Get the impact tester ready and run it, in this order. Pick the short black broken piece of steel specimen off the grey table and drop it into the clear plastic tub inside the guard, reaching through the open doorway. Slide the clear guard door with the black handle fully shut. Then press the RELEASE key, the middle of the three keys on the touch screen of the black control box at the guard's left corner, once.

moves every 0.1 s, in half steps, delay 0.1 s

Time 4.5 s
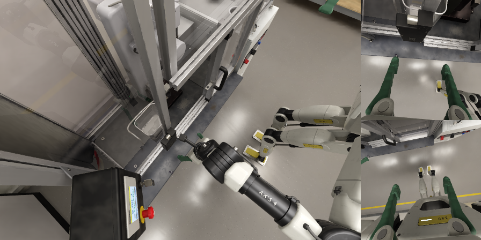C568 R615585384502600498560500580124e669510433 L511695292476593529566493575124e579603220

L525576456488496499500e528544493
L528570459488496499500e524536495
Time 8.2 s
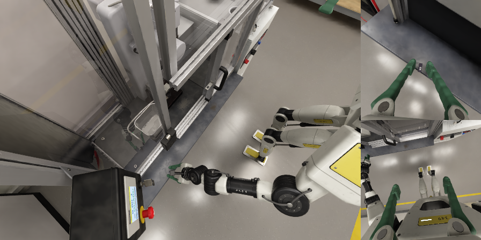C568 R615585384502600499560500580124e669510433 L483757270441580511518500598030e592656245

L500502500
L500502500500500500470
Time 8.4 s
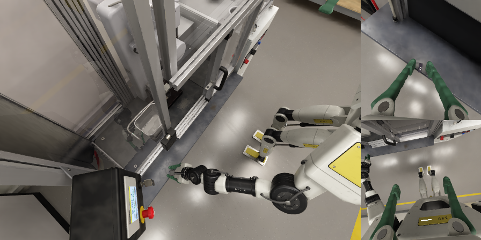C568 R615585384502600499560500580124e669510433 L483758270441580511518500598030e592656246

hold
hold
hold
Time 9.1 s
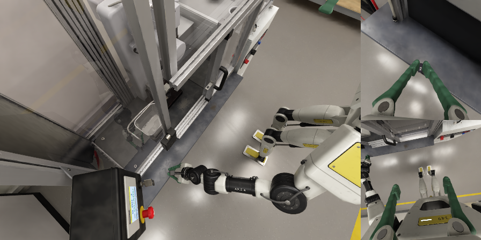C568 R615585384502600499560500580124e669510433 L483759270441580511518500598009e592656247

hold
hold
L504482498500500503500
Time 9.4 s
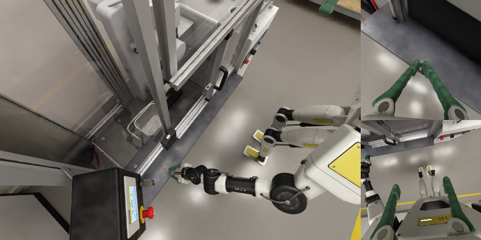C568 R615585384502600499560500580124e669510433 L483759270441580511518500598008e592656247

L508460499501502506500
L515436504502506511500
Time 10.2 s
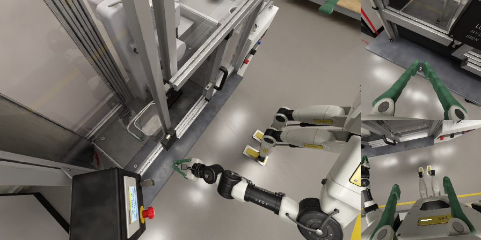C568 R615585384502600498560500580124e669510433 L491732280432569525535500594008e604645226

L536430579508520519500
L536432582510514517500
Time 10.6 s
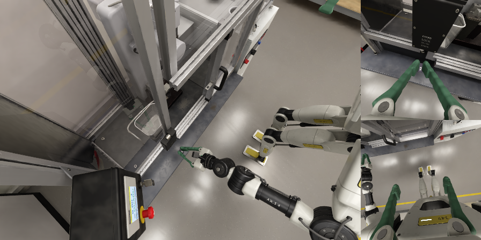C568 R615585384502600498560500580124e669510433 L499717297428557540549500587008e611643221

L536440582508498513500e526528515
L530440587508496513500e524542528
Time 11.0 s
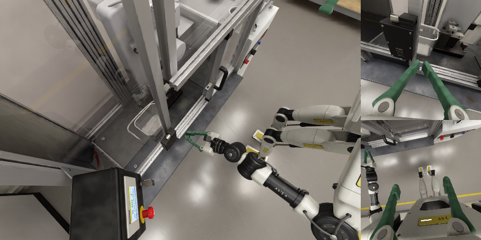C568 R615585384502600499560500580124e669510433 L507704314423548542548500588008e616649225

L473458587502488507500
L443474577502484501500
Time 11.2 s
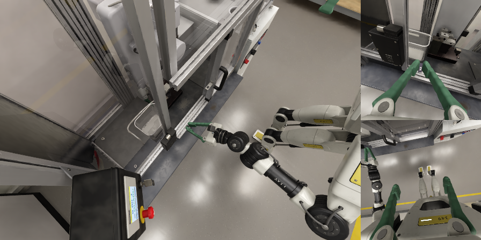C568 R615585384502600499560500580124e669510433 L507698324420544541545500589008e617656231

L420488560500482497500
L405498544500480497500
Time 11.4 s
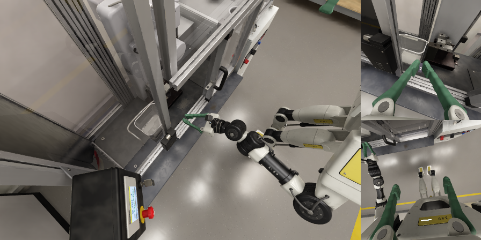C568 R615584384502600499560500580124e669509433 L501695332417543536540500592008e613663242

L399506532500478497500e434526598
L402510521500478497500
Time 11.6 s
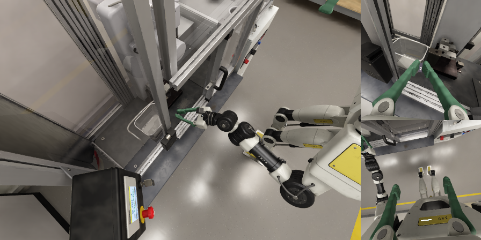C568 R615585384502600499560500580124e669509433 L491694337415544530533500594008e607668253

L406510515500478497500
L421510509498480499500
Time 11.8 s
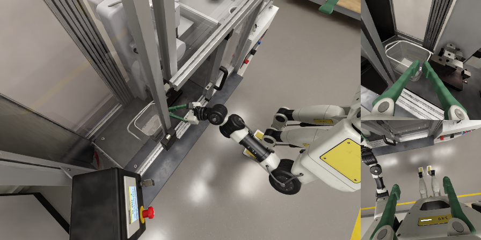C568 R615585384502600499560500580124e669510433 L480695340413544523525500597008e600669263

L436510502498482499500
L453508500500486500500
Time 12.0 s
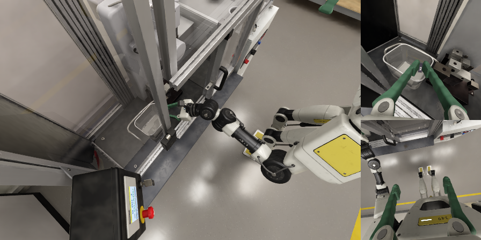C568 R615585384502600499560500580124e669510433 L471696342412545516518500598008e594670272

L468504499500492500500
L487502498500496500500
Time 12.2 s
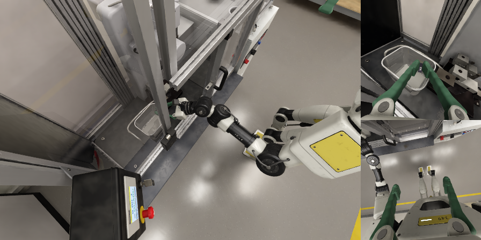C568 R615585384502600499560500580124e669510433 L466697342412545512513500599008e591669278

hold
L501502498
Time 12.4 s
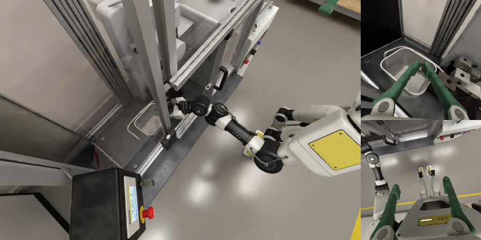C568 R615585384502600499560500580124e669510433 L464697342411545510511500599008e590669279

hold
hold
hold
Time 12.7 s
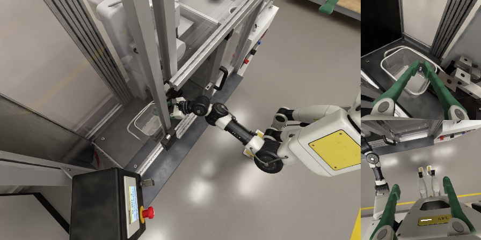C568 R615585384502600499560500580124e669510433 L464698342411545510511500599008e590669279

L500500500500500500518
hold
hold
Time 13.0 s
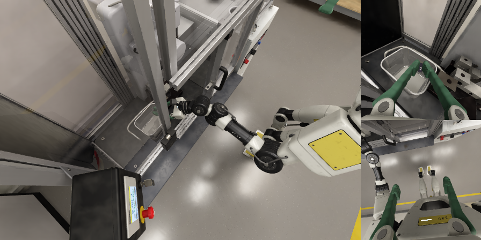C568 R615585384502600499560500580124e669510433 L464698342411545510511500599010e590669279

hold
hold
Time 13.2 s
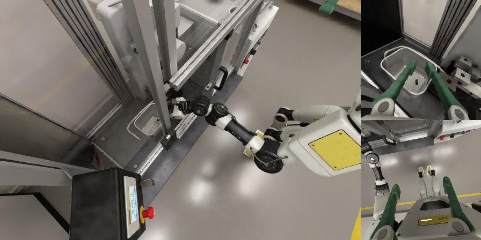C568 R615585384502600499560500580124e669510433 L464698342411545510511500599027e590669279

hold
L510498500500502500500
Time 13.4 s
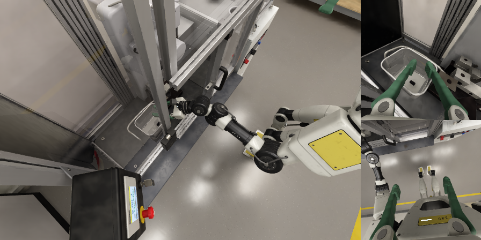C568 R615585384502600499560500580124e669510433 L464698342411545510511500599027e590669279

L527496498500508500500
L551492498500514500500
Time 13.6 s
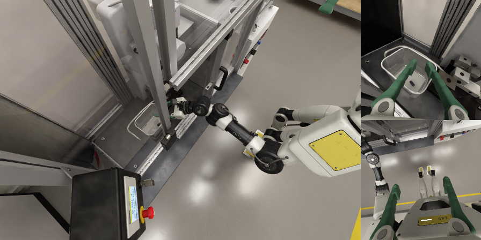C568 R615585384502600498560500580124e669510433 L466697342412545511512500599027e590669279

L574486498500520503500e544502428
L592484497502524504500e553496412
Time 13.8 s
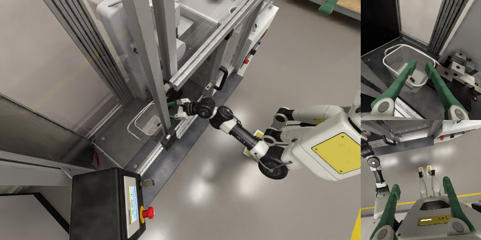C568 R615585384502600498560500580124e669510433 L472696342412545516518500598027e593670274

L602482497501524506500e558490409
L606482499502524507534
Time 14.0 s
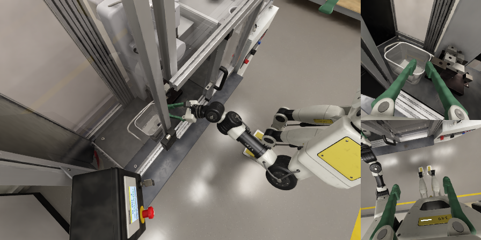C568 R615585384502600498560500580124e669510433 L482694341413544524527500596027e599670264

L606482499503524510500
L606480499506522512500
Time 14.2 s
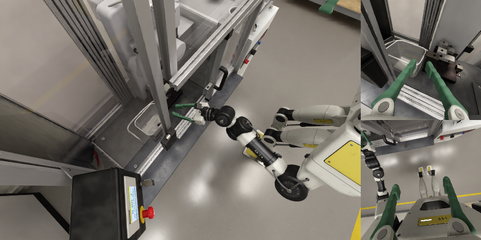C568 R615585384502600498560500580124e669509433 L494692341415541532535500594032e606668255

L607478497508518513500
L606478502506516515500
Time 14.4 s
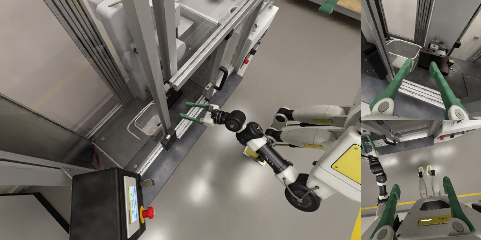C568 R615585384502600498560500580124e669509433 L506690341416537539542500591058e613666247

L606476509508516516500
L604474518510516517500
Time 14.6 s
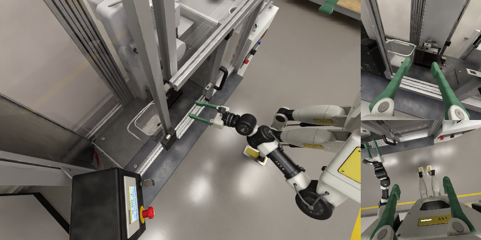C568 R615585384502600498560500580124e669509433 L517688341417532545548500588061e620664241

L601472525511518516500
L598468536511518516500
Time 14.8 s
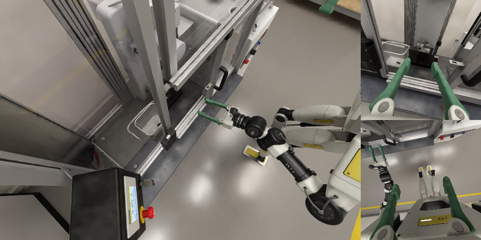C568 R615585384502600498560500580124e669509433 L528685343418525551553500585061e628663238

L594468548511518516500e546498495
L588466556511516516500e539504504
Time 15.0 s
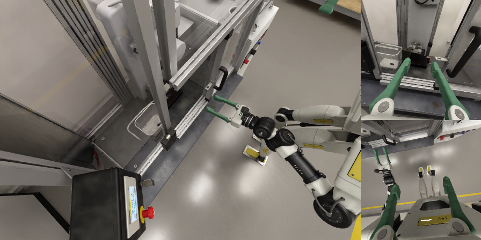C568 R615585384502600498560500580124e669509433 L539681348421519558559500581061e635662235

L583464562511516516500e534508511
L567466567510516513500e523516522
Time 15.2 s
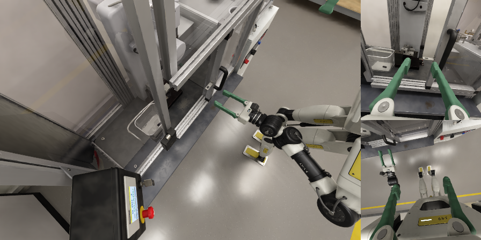C568 R615584384502600499560500580124e669509433 L548677354423512563563500577061e639662236

L542470574510514510500
L509476569507510508480
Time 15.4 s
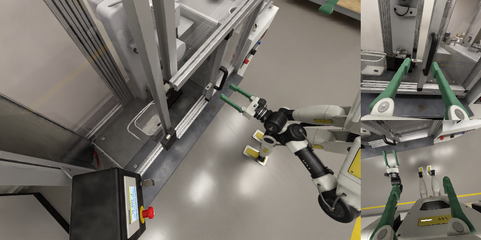C568 R615585384502600499560500580124e669509433 L555674361426507567567500574061e642664239

L477486558505506504500
L466496542
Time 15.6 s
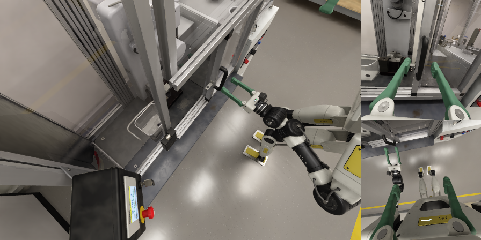C568 R615584384502600499560500580124e669509433 L555672369428503569569500572061e641668244

L471498528
L484500515
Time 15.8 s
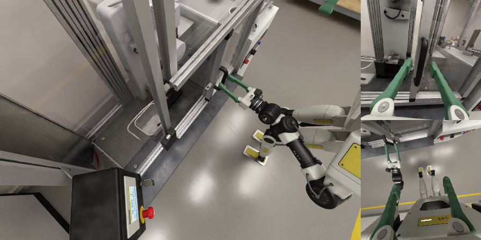C568 R615585384502600499560500580124e669509433 L551671373429503570570500571044e638670248

L494498505
hold
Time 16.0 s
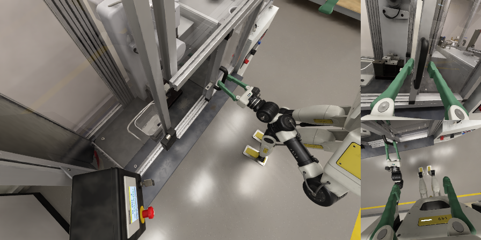C568 R615585384502600499560500580124e669509433 L549671374429503570570500571041e636672250

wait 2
L500500500500500500472
hold
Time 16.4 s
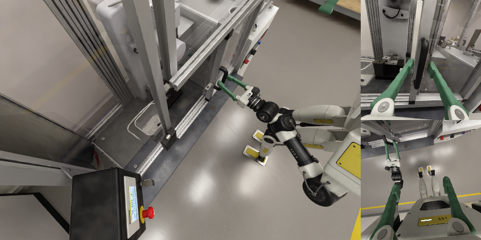C568 R615585384502600499560500580124e669509433 L549671374429503570570500571041e636672250

hold
hold
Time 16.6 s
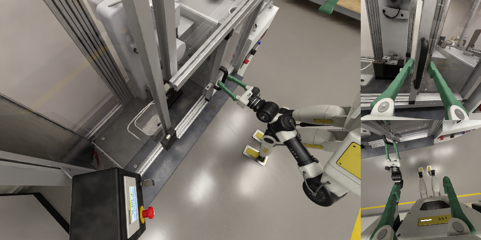C568 R615585384502600498560500580124e669509433 L549671374429503570570500571036e636672250

hold
hold
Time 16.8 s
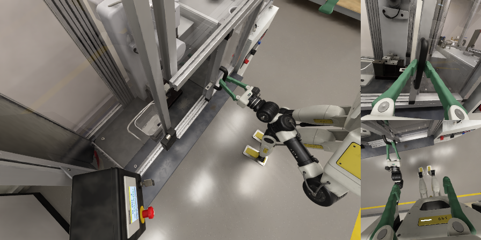C568 R615585384502600499560500580124e669509433 L550671374429503570570500571017e636672250

L500500500500500500493
L500500500500500500493
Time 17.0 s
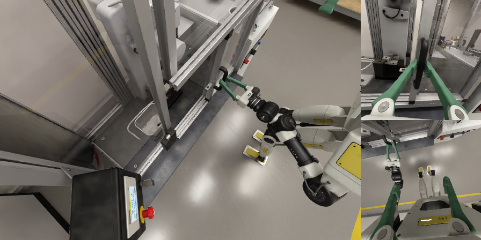C568 R615585384502600499560500580124e669509433 L550671374429503570570500571017e636672250

L493502492500500500504
L486502479500498500500
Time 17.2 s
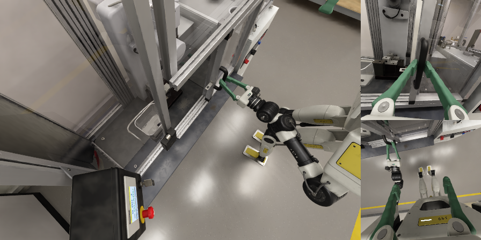C568 R615585384502600499560500580124e669509433 L549671374429503570570500571017e636672250

L470502460500496500500
L457502440500494500500
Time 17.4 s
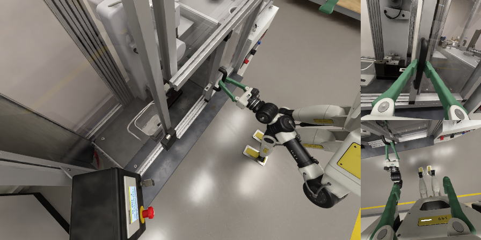C568 R615585384502600498560500580124e669509433 L548671372428503570570500572017e635671249

L445502424498492499500
L438502416498492499500
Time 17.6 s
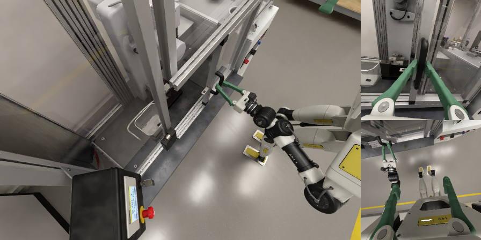C568 R615585384502600498560500580124e669509433 L543671365427503569569500573017e633668245

L437502413500492500500e471458446
L436502412500490500500e474458448
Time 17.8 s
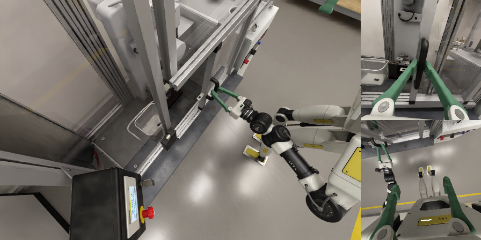C568 R615585384502600498560500580124e669509433 L536671357426503567567500574017e630664239

L437502413498490499500
L437502411498490499500
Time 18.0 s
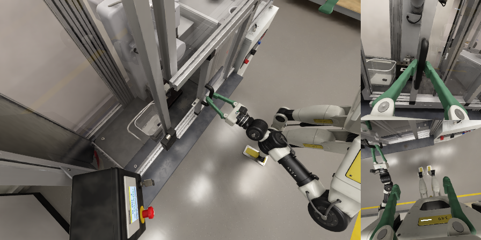C568 R615585384502600498560500580124e669510433 L530671348424503565565500576017e627660233

L439502412500490500500
L439502414500490500500
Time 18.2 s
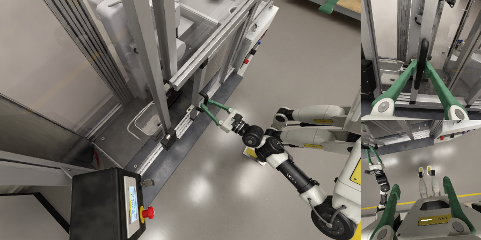C568 R615585384502600498560500580124e669510433 L523671339422503563563500578016e625655229

L445502419500492500500
L451502426498492499500
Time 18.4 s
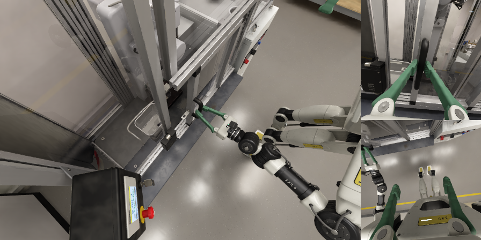C568 R615585384502600498560500580124e669510433 L517671331420503561561500580016e623651225

L456502435498492499500
L463502442498492499500e490476483
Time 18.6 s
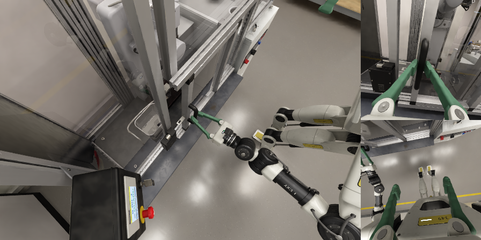C568 R615585384502600498560500580124e669510433 L512671324419503559559500581016e622648223

L468502449500494500504
L475502456500496500500
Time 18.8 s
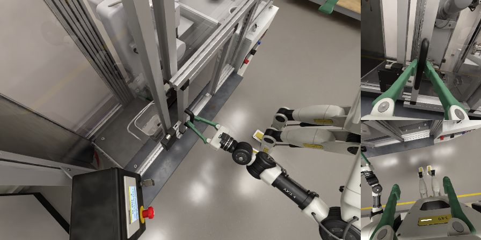C568 R615585384502600498560500580124e669510433 L508671319418503557557500582016e621646221

L481504466
L488504473498496499500
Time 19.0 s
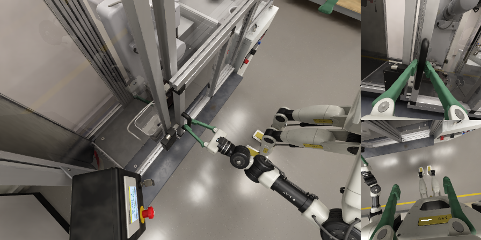C568 R615585384502600498560500580124e669510433 L505671315418503557557500582016e620644220

L493504482
hold
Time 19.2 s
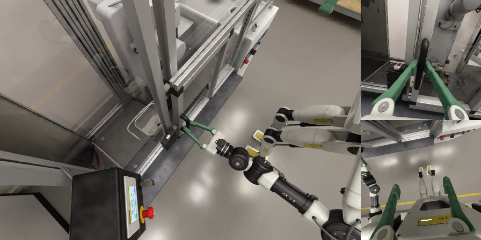C568 R615585384502600498560500580124e669510433 L504671314418503557557500582016e619643219

hold
hold
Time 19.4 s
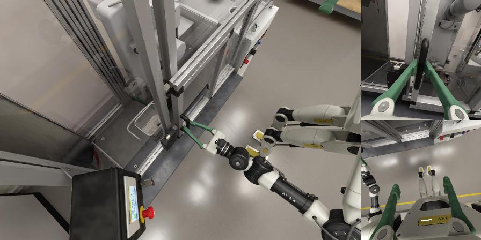C568 R615585384502600498560500580124e669510433 L504671314418503556556500583016e619643219

L500504490500496500529
L502504494
